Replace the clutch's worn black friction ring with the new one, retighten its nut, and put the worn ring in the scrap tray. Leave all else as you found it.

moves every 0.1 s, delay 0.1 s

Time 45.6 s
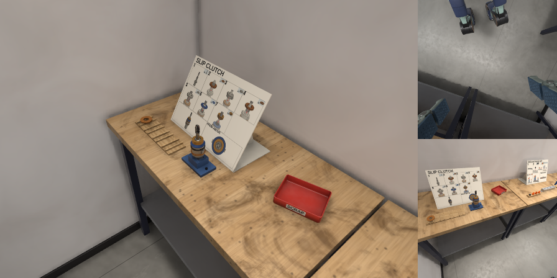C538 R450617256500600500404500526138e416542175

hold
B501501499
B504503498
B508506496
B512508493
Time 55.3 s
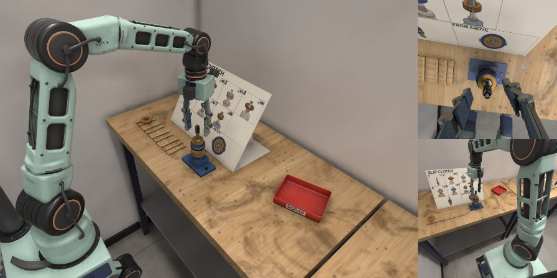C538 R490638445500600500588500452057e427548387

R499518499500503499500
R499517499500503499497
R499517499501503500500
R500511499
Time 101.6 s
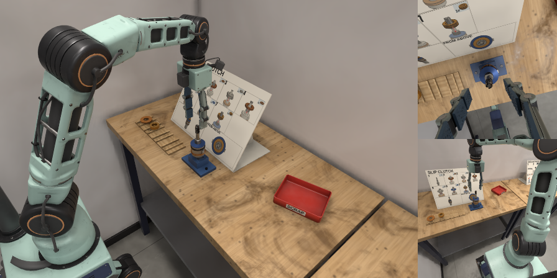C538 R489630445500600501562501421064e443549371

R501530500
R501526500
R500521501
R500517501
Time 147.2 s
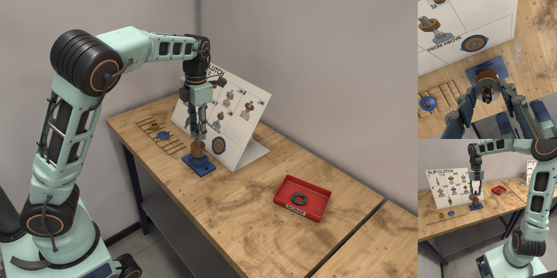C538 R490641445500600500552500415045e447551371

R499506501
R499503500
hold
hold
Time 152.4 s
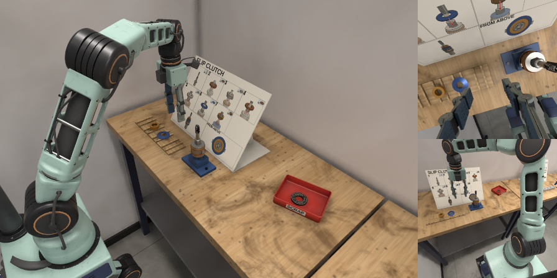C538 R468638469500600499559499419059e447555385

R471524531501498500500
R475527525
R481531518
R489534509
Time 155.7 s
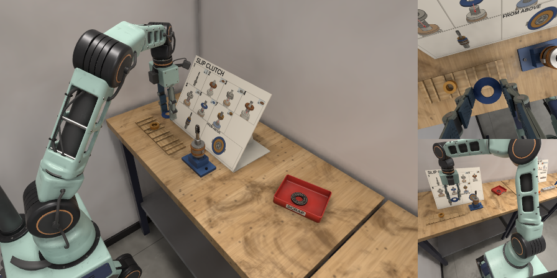C538 R464639474500600501562501421050e447556389

R530473470
R530475470e500494480
R529477471499500500500
R527479472
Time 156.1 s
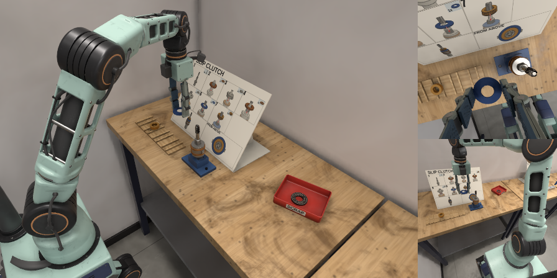C538 R476628461500600501562501421050e446552379

R524484474
R522491476
R518502479
R513510483
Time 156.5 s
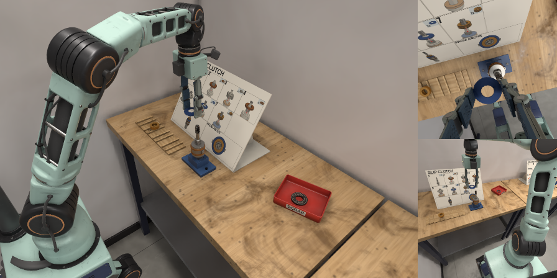C538 R487622450500600501562501421050e445550373

R508514488
R504515493
R502513497
R501509499
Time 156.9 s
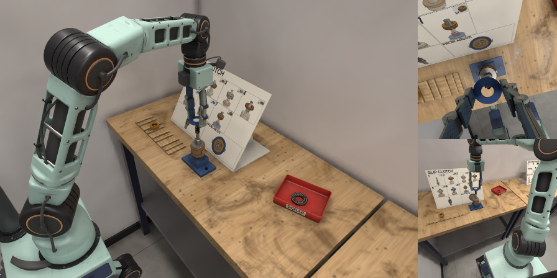C538 R490628445500600500562500421050e445550370

R500504500
hold
hold
R500504500
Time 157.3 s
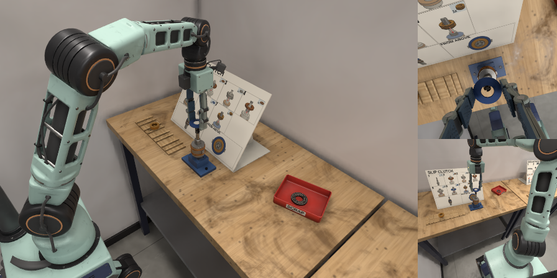C538 R490630445500600500562500421050e445550370

R500509500
R500515500
R500518500
R500519500
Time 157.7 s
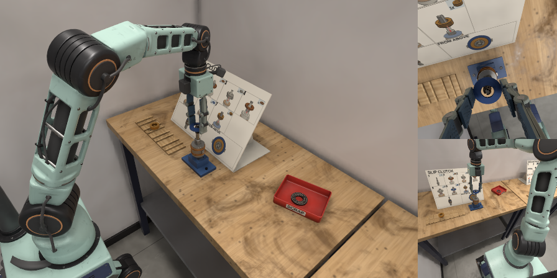C538 R490635445500600500562500421050e446550370

R500519500
R500517500
R500513500
R500510500
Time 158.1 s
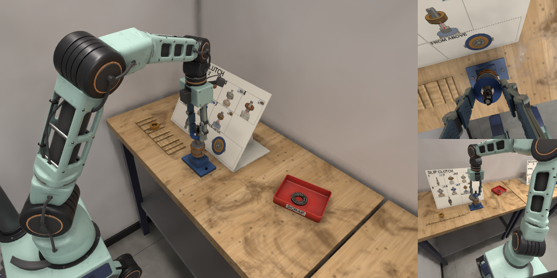C538 R490643445500600500562500421050e448551371

R501507500
R500504499
hold
hold
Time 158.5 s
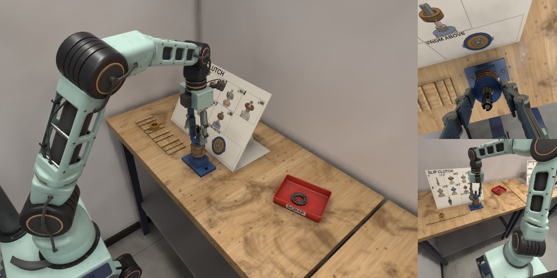C538 R490645445500600500562500421050e449552371

hold
R501501501
R501503501
R501504501
R500505500
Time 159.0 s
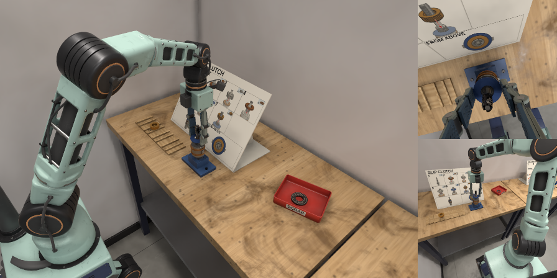C538 R490646445500600500562500421050e449552371

R500505500
R500505500
hold
hold
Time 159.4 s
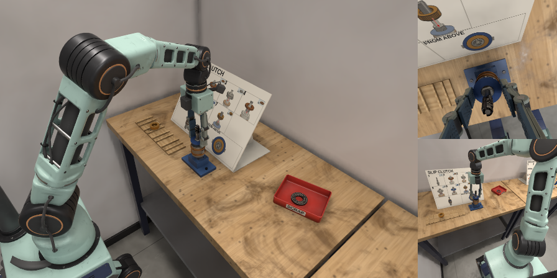C538 R490648445500600500562500421050e450553371

hold
R500503500
R500505500
R501506500
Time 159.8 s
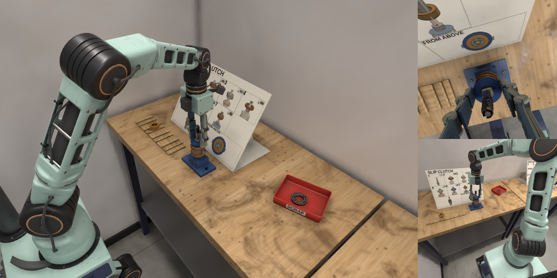C538 R490649445500600500562500421050e450553371

R501504500
R500503500
R501502500
hold
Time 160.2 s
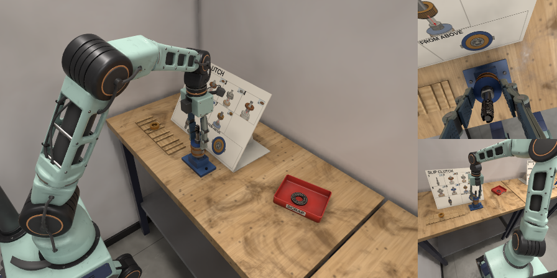C538 R490651445500600500562500421050e451553371

hold
R500501500500500500514
R500501500500500500510
hold
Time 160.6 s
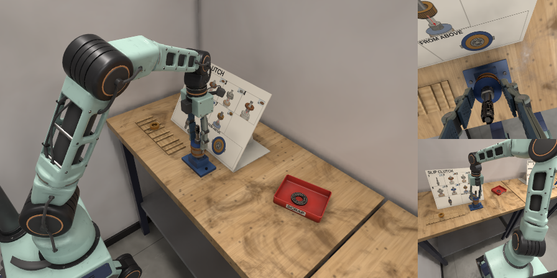C538 R490651445500600500562500421056e451553372

hold
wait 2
R500495500
R500488500
R500481500
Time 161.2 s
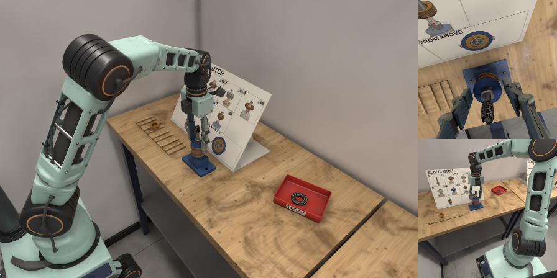C538 R490650445500600500562500421060e451553371

R500476500
R500470500
R500465500
R499458502
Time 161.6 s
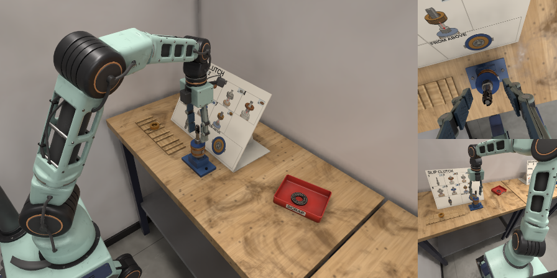C538 R490640445500600500562500421060e448551370

R496458505
R485475516
R474495527500500500497
R469510533
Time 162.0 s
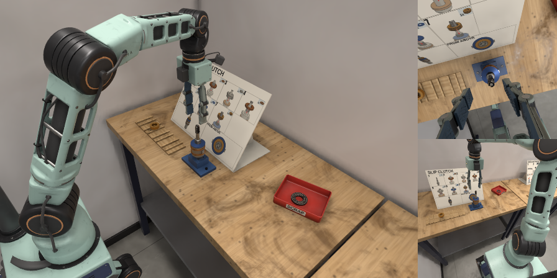C538 R488624448500600501562501421060e445550371

R469517534
R470520535
R469521536
R469521535
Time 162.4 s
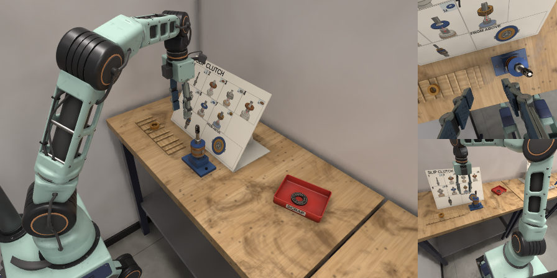C538 R474630463500600500562500421057e446553380

R469521534500500500496
R467520536
R467519537
R468518536
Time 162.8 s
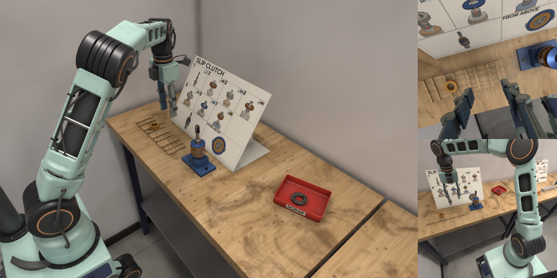C538 R460640478500600499562499421053e448558392

R469520534
R473522531
R478524526
R486528517
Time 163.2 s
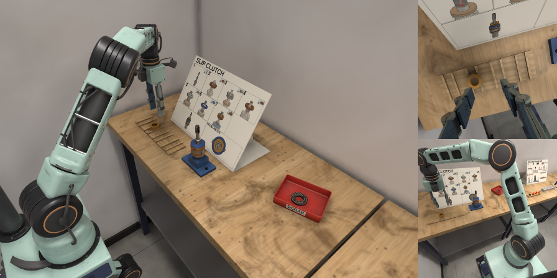C538 R447648493500600499562499421053e447566406

R492530509
R496528503
R498527501
R499522499
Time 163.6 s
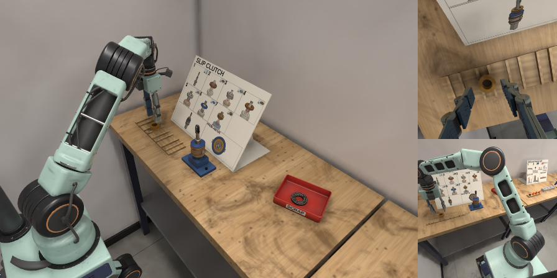C538 R443661498500600499562499421053e447571413

R500517499
R500513499
R501508500
R500504500
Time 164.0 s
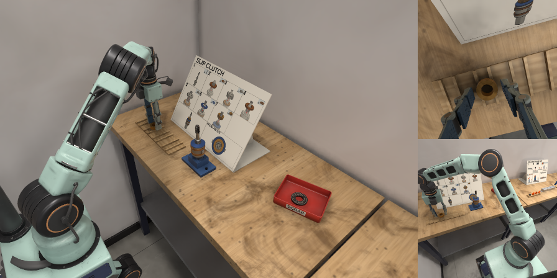C538 R442668498500600500562500421053e448573414

R500501500
hold
hold
R500501500500500500492
R500501500500500500468
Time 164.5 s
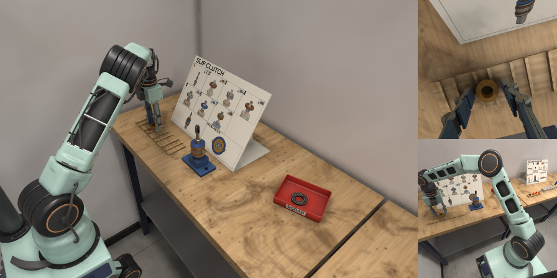C538 R442670498500600500562500421053e448573414

R500501500
hold
hold
hold
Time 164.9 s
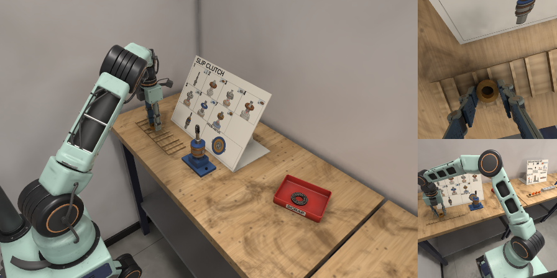C538 R442670498500600500562500421039e448573414

hold
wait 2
R500495500
R500488500
R499481500
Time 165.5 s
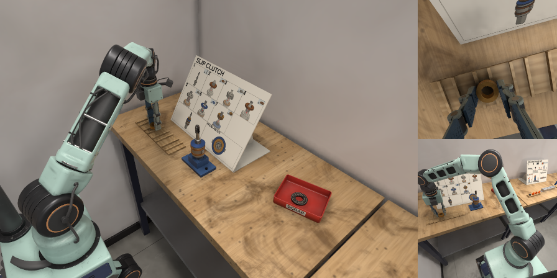C538 R442669498500600500562500421039e448573414

R499475500
R501469499
R503464496
R511464487500498500500
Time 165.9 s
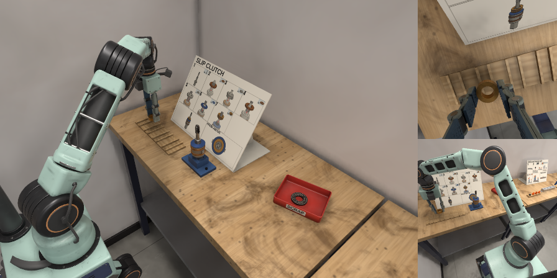C538 R443657497500600500562500421039e447570412

R519466479500496500500
R527470471500496500500
R531474466499495500500e508484467
R531477465499494501500
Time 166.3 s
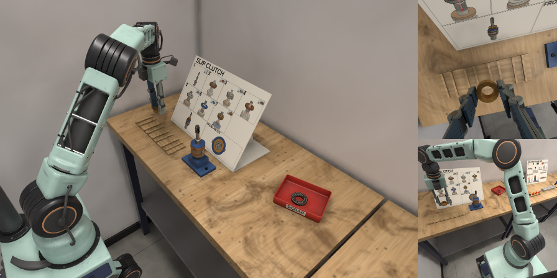C538 R452643487500600501566500425039e447562402

R531477465499494500500
R530478467499495500500
R531478467499495500500
R533477467499494500500
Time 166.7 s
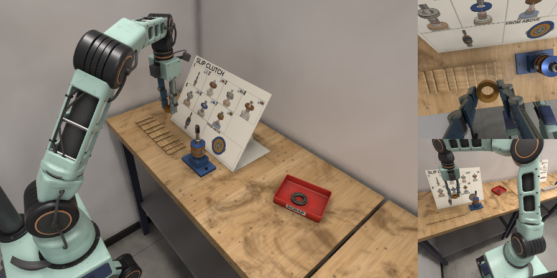C538 R465633472500600500572500431039e448556388

R532476468500494500500
R529479470500495500500
R528482472499496500500
R527487472
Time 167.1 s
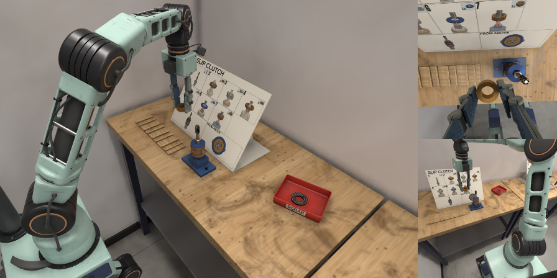C538 R479624459500600501578501437039e447552377

R524493473
R519501476
R514507481
R509513487
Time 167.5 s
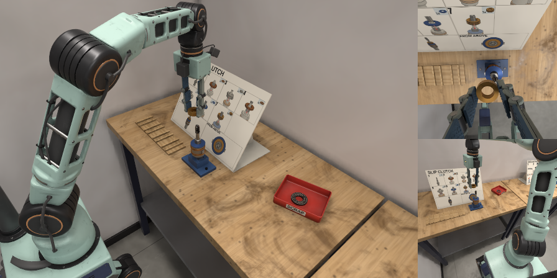C538 R488622448500600500578501438039e447551371

R505515493
R502513497
R500508499
R499504500
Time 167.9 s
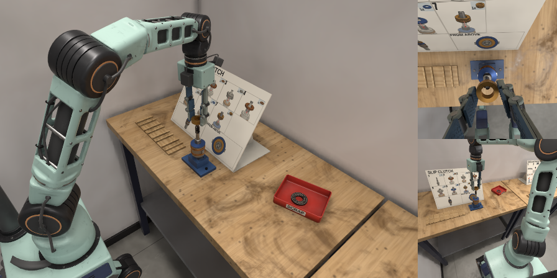C538 R490628445500600500578500438039e447551369

hold
hold
hold
R501504500
R501510500
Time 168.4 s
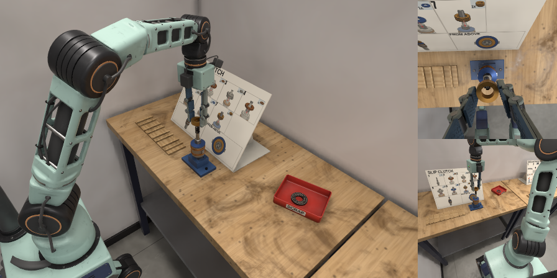C538 R490628445500600500578500438039e447551369

R500515500
R500518500
R500519500
R500519500
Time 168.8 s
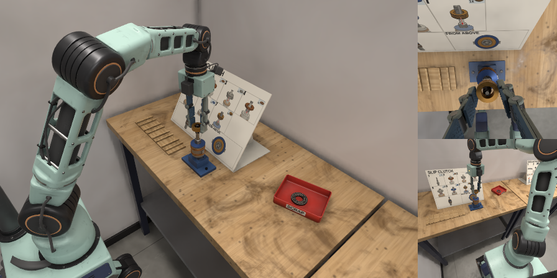C538 R490635445500600500578500438039e448551369

R500516500
R500513500
R500509500
R500506500
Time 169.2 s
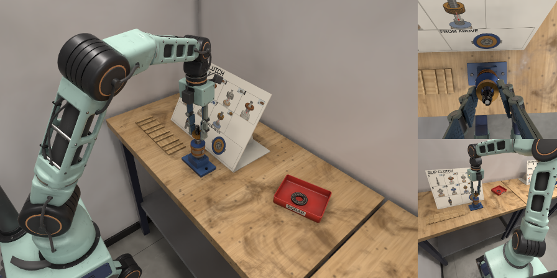C538 R490642445500600500578500438039e450552370

R500503500
hold
hold
R499501500
R499502500
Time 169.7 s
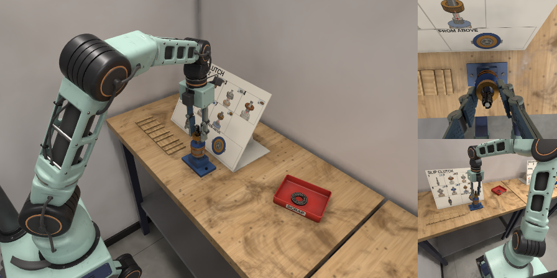C538 R490643445500600500578500438039e451552370

R499504500
R500504500
R500504500
R500504500
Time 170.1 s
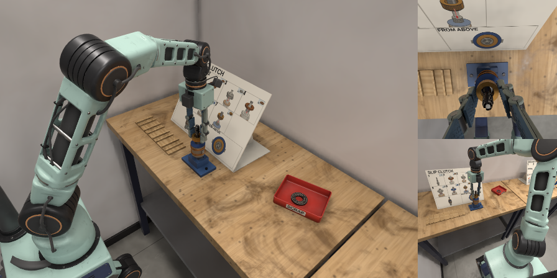C538 R490645445500600500578500438039e451553370

R500503499
R500502499
hold
hold
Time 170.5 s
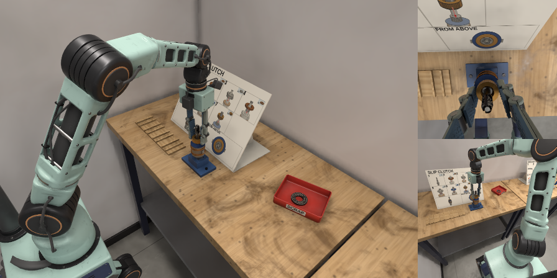C538 R490646445500600500578500438039e451553370

hold
R500500500
R500500500500503500500
R500501500500522500500
R500501500500544500500
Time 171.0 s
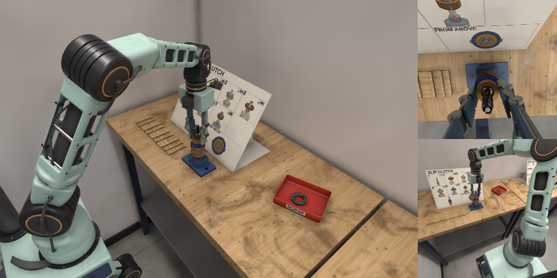C538 R490647445500600500575500433039e451553370

R500501500500554500500
R500501500500555500500
R500501500500554499500
R499501500500555499500
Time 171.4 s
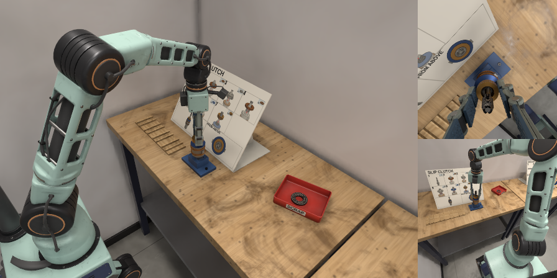C538 R490647445499600500505500400039e447551373

R500501500500554500500
R500501500500554500500
R500501500500555500500
R500501501500555500500
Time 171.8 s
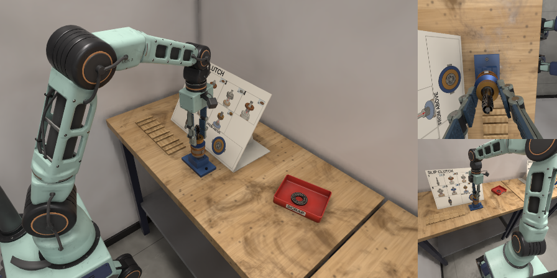C538 R490647445500600500430500429039e443550376

R500501501500555500500
R500501501500554500500
R500501501500555500500
R500501501500555500500
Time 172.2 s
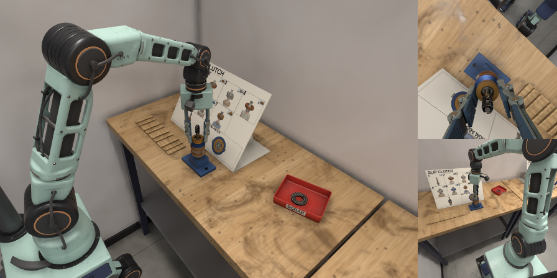C538 R490647445500600500400500503039e440549378

R500501500500555500500
R500501500500555499500
R501501500500555499500
R501501500500556500500
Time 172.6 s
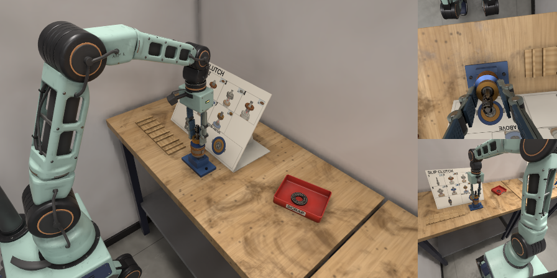C538 R490647445500600500435500576039e438549380

R501501500500555500500
R501501500500554500500
R501501500500555500500
R501501500500555500500e498500502
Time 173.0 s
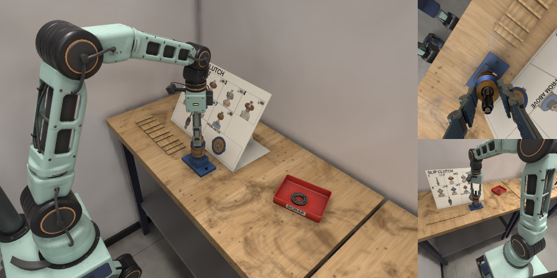C538 R490647445500600500511500599039e436549382

R500501500500555500500
R500501500500556500500
R500501500499556500500
R501501500499554500500
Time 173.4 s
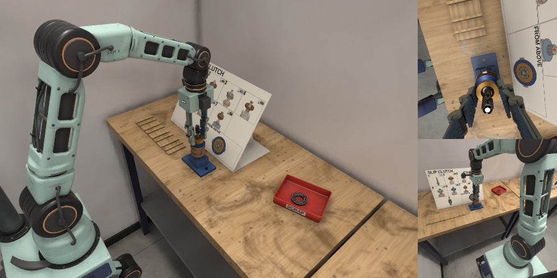C538 R490647445500600500574500567039e434549383

R501501499500555500500
R500501499500556500500
R500500500500555500500
R500500500499552500500
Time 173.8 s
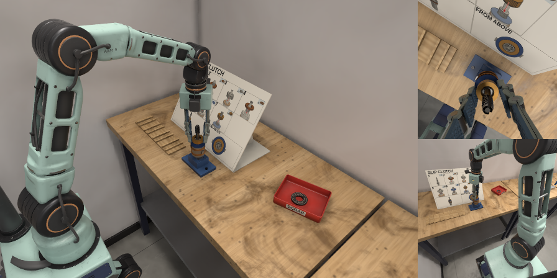C538 R490647445500600501598500481039e432549385

R500500500499532500500
R500500500500511500500
hold
hold
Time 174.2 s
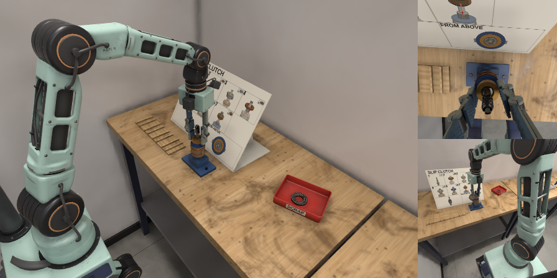C538 R490647445500600500583500445039e431549386

R500500500500500500514
hold
hold
hold
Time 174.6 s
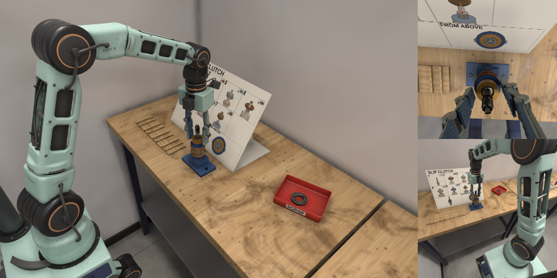C538 R490647445500600500583500445053e431549386

R500500500500487500500
R500500499500466500500
R500500499500451500500
R500500500500446500500
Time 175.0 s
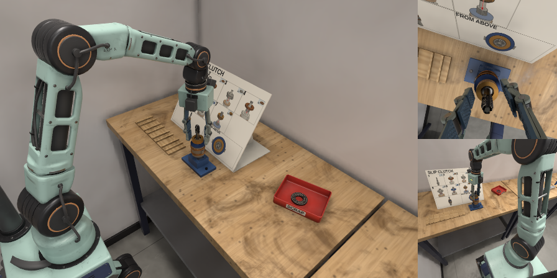C538 R490647445500600500597500475053e431549386

R500500501500445500500
R500500500500445500500
R500501500500445500500
R500500500500445500500
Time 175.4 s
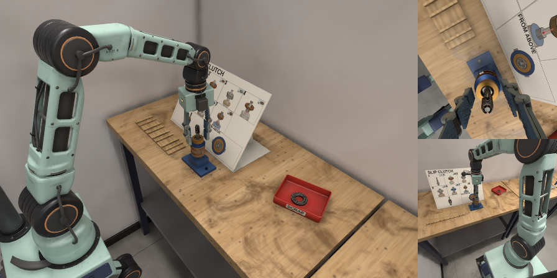C538 R490647445500600500584500555053e433549384

R500500500500445500500
R500500499500445500500
R499500500500446500500
R500500500500446500500e508501494
